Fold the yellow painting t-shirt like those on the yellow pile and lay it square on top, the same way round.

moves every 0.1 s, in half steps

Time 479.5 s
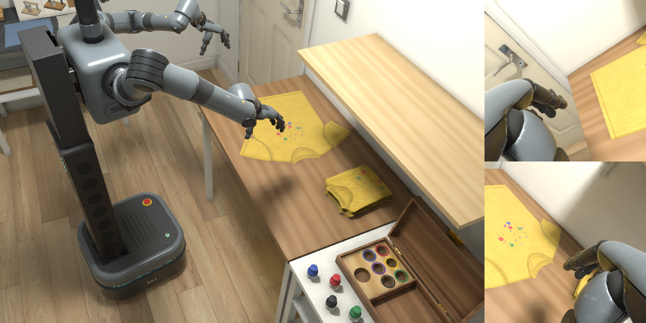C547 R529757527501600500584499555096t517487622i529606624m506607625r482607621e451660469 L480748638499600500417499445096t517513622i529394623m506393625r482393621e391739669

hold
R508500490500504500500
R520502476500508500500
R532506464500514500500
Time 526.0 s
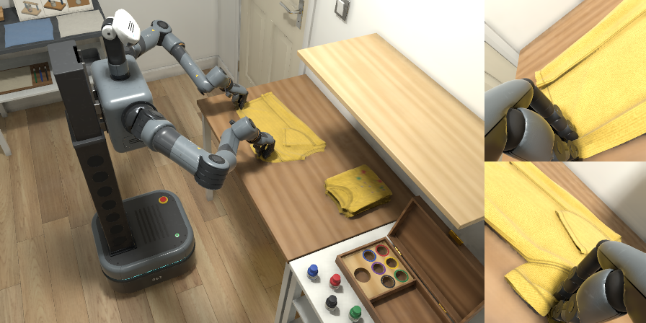C547 R533823566500600500584500555000t516538625i524553626m506552626r487548621e489750468 L508824639500600500416500445000t516463625i524448625m506448625r487452621e417759682

Rt503523491i499486494m500493496 Lt506458477i498526487m500512493
Rt505537482i498478490m500489493 L498508500t507459478
Rt507543477i498474488m500486493
Ri498474487m500487493
Rt507542477
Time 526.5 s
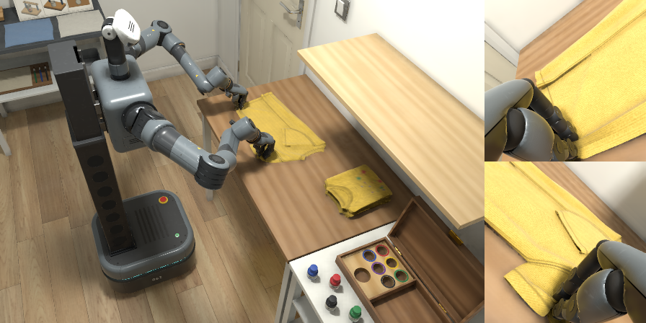C547 R533823565500600500584500555000t516540624i524552626m506552625r487548621e489750468 L508825639500600500416500445000t516462624i524449625m506449625r487452621e417759682

L498510502
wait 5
L500508500
hold
hold
R500510498 L498510502
hold
R500508498
L500508502
hold
hold
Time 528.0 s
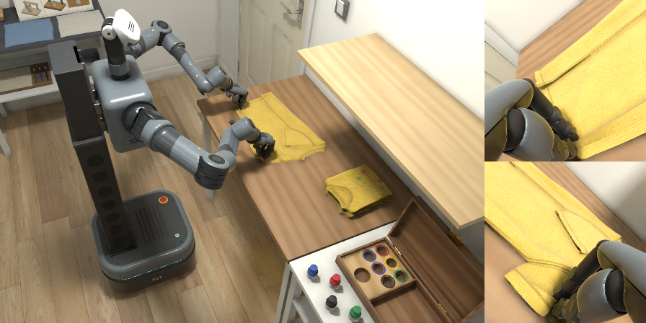C547 R533823565500600500584500555000t516540624i524553626m506552625r487548621e489750468 L508825639500600500416500445000t516462624i524449625m506449625r487452621e417759682

R502494500 L498500502
R504480502 L500492502
R506472504 L502490502
R508472504 L500490500
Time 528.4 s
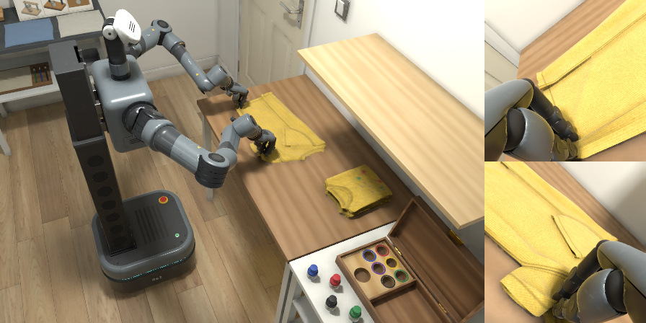C547 R534819566500600500584500555000t516540624i524553626m506552625r487548621e489748468 L508823640499600500416499445000t516462624i524449625m506449625r487452621e417758683

R510472506 L500490500
R512472506 L502490502
R514472508 L504490502
R516472510 L504490502
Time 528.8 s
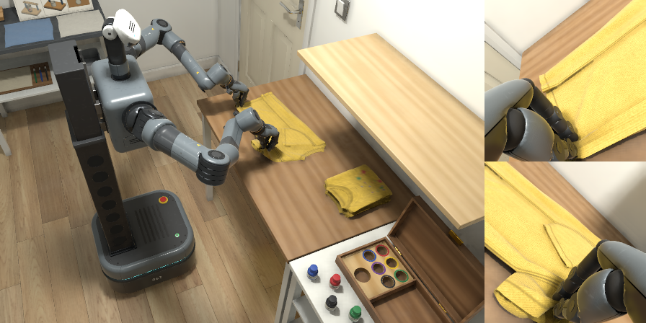C547 R537813567500600500584500554000t516541624i524553626m506552626r487548621e489746468 L509821640499600500416500445000t516462624i524449625m506449625r487452621e417757683

R518472514 L504488502
R522474514 L506490504
R526474514498502500500 L506492504
R526476518 L506490504
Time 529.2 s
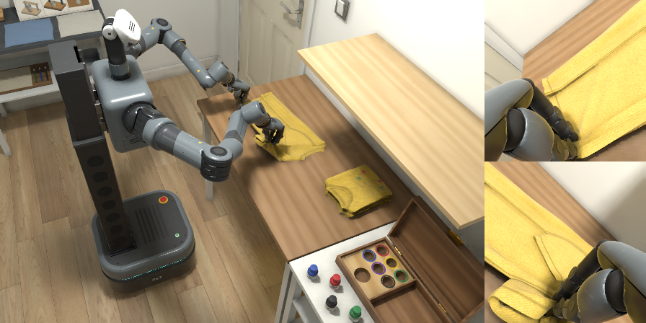C547 R541808570499600499584501554000t516541624i524553626m506552626r487548621e492745471 L510819641499600500416499445000t516462624i524449625m506449625r487452621e417756683

R528478520500500500500 L506490504
R530480520 L506492504
R534482520 L508494504
R534486522e516496524 L508494506
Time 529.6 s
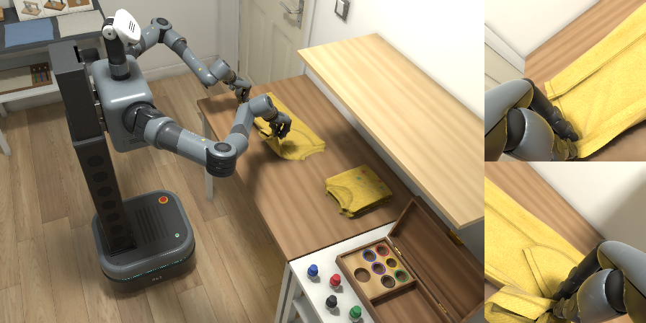C547 R549803575499600499584501554000t516541624i524553626m506552626r487548621e495745476 L511817642499600500416499445000t516462624i524449625m506449625r487452621e418755683

R536490522 L508496506e502492500
R536492522 L508496506
R536496524 L508498504
R536502524 L508500504
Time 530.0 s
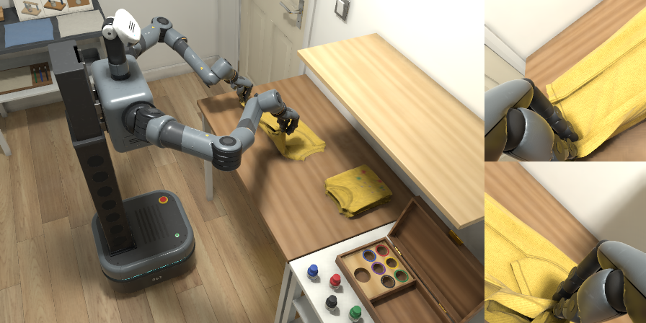C547 R557802580499600499584501554000t516541624i524553626m506552626r487548621e499745483 L513816643499600500416499445000t516462624i524449625m506449625r487452621e419754682

R536506522 L508500506
R534508522 L508502506
R534510520 L508502506
R532514520 L506504506
